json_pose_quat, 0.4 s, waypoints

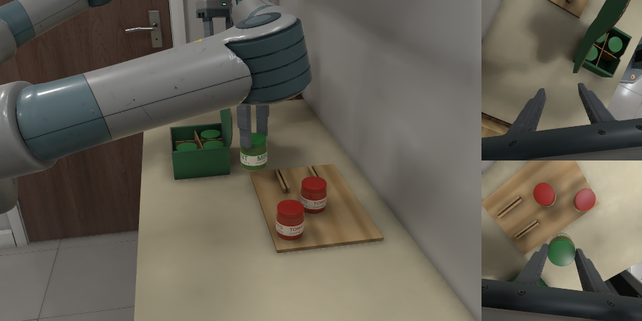R 606 -110 1012, 1 -1 -100, -89 -46 0, 54. L 743 318 1054, -8 -23 -97, -96 -25 14, 66. Base. Camera 144 -930 1455, 41 78 -47, 88 -47 -2
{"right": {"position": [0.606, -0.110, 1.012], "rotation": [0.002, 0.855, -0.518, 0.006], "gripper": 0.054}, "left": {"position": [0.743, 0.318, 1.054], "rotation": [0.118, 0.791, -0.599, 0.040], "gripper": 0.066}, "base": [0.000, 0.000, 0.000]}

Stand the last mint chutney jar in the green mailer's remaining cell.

{"right": {"position": [0.548, 0.043, 1.012], "rotation": [-0.001, 0.853, -0.522, 0.000], "gripper": 0.044}}
